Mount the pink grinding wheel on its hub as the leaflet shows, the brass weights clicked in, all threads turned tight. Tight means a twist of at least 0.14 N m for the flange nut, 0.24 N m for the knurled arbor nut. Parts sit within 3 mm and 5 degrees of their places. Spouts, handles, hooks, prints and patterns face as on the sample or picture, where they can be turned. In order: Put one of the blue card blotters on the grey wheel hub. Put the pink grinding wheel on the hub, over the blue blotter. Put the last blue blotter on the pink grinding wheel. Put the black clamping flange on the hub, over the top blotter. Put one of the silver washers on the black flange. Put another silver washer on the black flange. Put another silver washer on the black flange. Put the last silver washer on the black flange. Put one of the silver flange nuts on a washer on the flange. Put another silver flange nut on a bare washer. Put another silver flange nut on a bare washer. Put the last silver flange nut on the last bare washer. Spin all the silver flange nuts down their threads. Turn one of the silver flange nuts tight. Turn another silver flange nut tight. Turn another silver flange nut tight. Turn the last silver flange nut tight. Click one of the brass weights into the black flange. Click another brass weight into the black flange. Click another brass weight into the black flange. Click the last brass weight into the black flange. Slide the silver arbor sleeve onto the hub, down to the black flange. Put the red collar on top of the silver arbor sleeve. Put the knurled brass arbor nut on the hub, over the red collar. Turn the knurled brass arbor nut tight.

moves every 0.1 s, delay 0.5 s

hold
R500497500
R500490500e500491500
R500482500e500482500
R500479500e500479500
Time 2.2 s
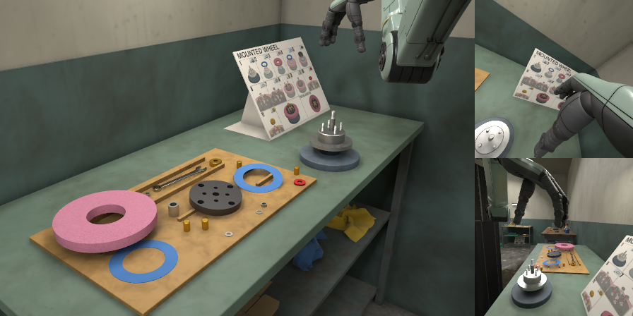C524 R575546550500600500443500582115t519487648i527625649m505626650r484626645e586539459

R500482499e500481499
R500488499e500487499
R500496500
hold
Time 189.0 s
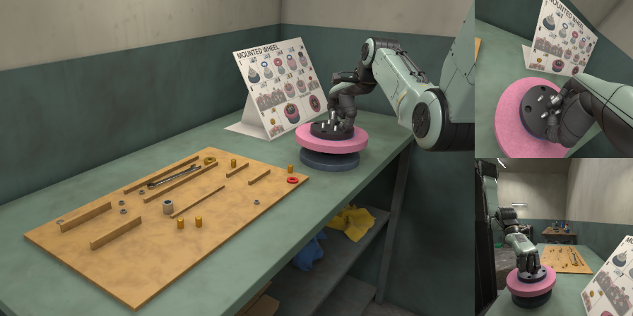C524 R572600524499600502480498598013t522533628i523579630m508552590r486548580e587554409

Ri501496500
Ri501496500
Rt500501500i501496500
Rt500502500i500496500
Ri500496501
Rt500503501i500496501
Rt500503500i500496500
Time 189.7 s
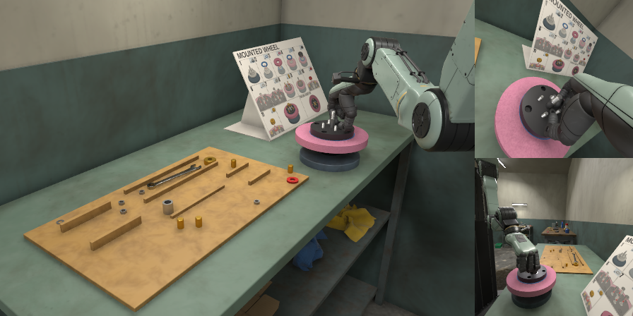C524 R572600524499600502480498598006t522538628i524575630m508552590r486548580e587555409

Rt500504500i501495500
Rt500500499i500499499r500500499
Rt500503498i500497498m500500497r500500497
Ri500497498m500499496r500500496
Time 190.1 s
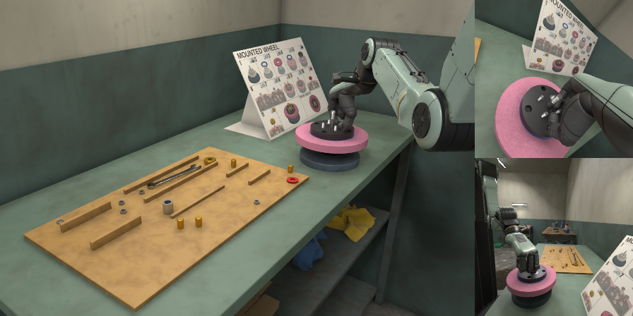C524 R572600524499600502480498598002t522540628i524570630m508552590r486548580e587555409

Rt501504498
Ri501496499m500500496r500500496
Rm500500496
Rm500500496r500500497
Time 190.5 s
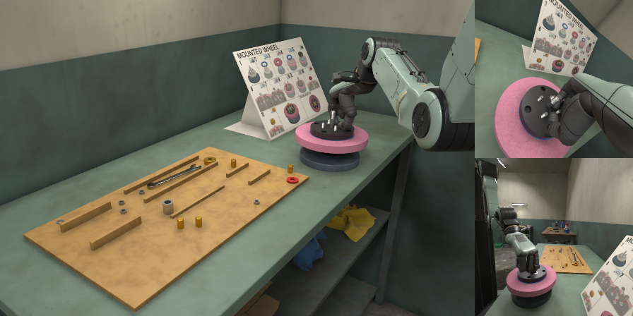C524 R572600524499600502480498598001t522540629i525568631m508552590r486548580e587554409

Rm500500496r500501497
hold
Rm500501497r500501497
hold
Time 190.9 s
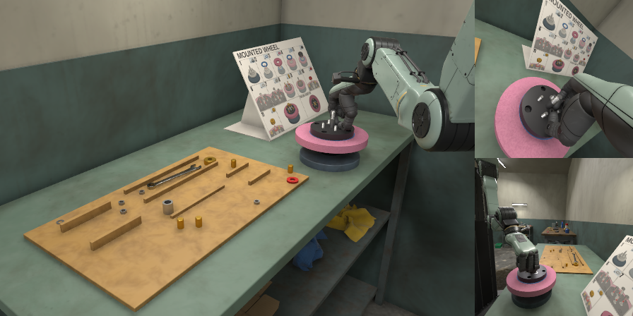C524 R572600524499600502480498598001t523540629i525568631m508552585r486548575e587555409

hold
R499497500m500501499r500501499
R500491500
R501482501
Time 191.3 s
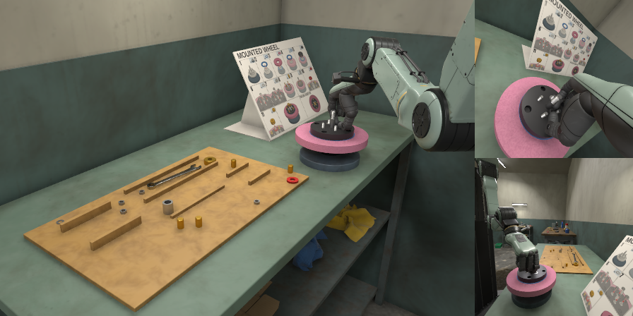C524 R572600524499600502480498598001t523540629i525568631m508552580r486550571e587555409

R503478502499501500500t500503499i500497498m500500501r500500501
R505483504498501499500
R506491505498501499500m500499502r500500502
R504497503
hold
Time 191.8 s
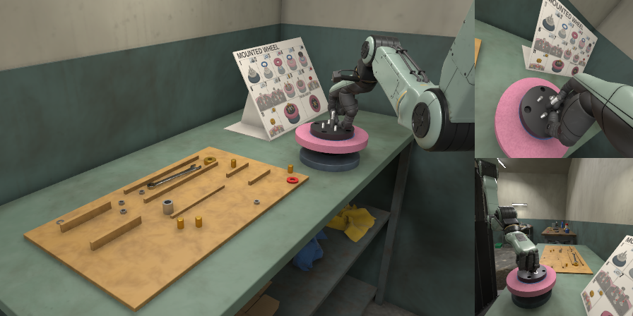C524 R572598524499600502480498598001t523541628i525568631m508553578r486551569e587554409

hold
hold
hold
hold
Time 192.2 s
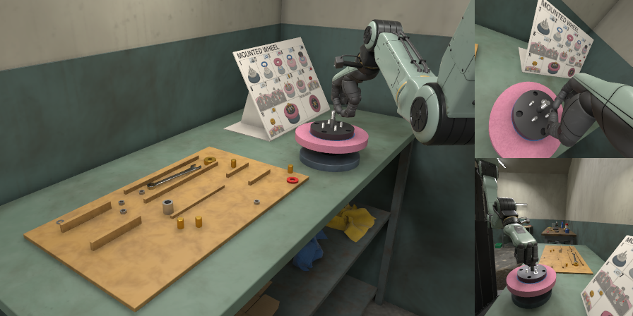C524 R574591525500600500481500598001t522540629i524568631m508553579r486551570e587553412

Ri501496498
Rm500501500r500500499
Rm500501499
hold
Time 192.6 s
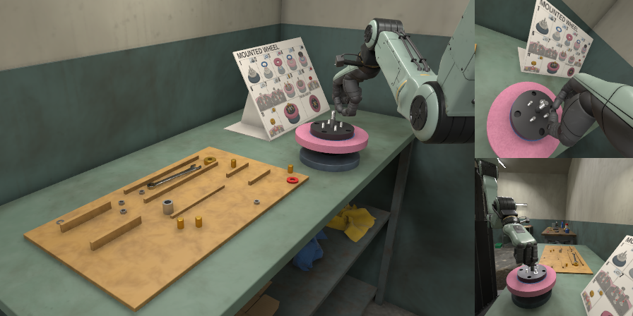C524 R575591525500600500481500598001t522540629i524568631m508552580r486551571e587553413

R500501500
R500505501r500500499
R501509501m500500499
R501511501500501500500t500504499
